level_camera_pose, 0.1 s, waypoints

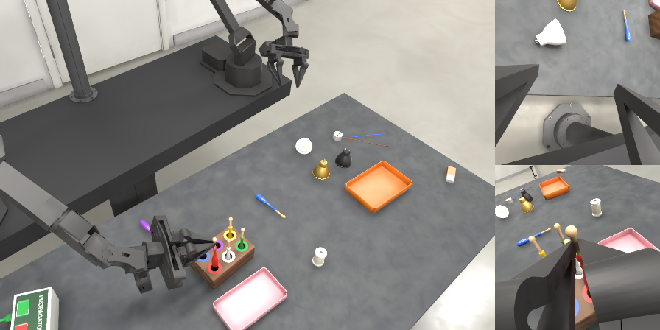R -40 713 461, 87 33 36, 39 -1 -92, 4. L 161 687 1019, 8 72 -69, -83 -34 -45, 66. Camera 855, 4 72 70, 100 -6 0
R490678365587533536539499408004 L540672505508572431417466455066

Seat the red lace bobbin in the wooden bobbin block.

R490684365587534536539499408000
